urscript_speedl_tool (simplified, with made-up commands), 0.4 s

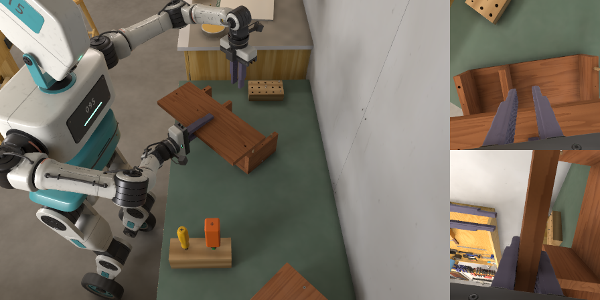R -66 1019 950, 72 0 69, 0 100 0, 18. L 37 931 1053, 0 100 0, 71 0 -71, 24. Base. Camera 1180, -1 78 62, 100 1 0

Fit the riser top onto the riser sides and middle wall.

right: speedl(in_tool([-0.001, 0.000, 0.042, 0.00, 0.00, 0.00]), a=5)
right: rq_move(254)
left: speedl(in_tool([0.000, 0.000, 0.000, 0.00, 0.00, 0.00]), a=5)
left: rq_move(207)
set_base([0.000, 0.000, 0.000])
